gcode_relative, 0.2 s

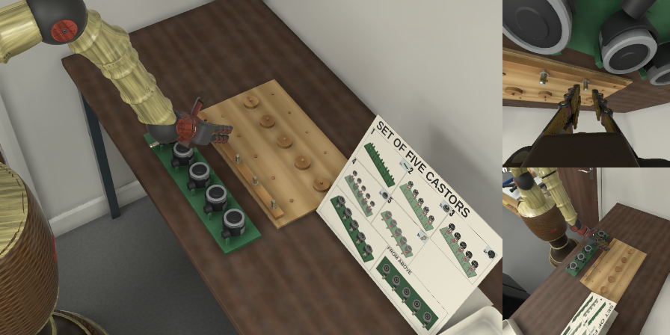R 645 246 63, 52 48 -71, -68 73 0, 25. Base. Camera 432 -1048 1491, 14 62 -77, 97 -23 -1

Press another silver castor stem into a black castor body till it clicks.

G91 G1 X0.5 Y0.0 Z-7.0
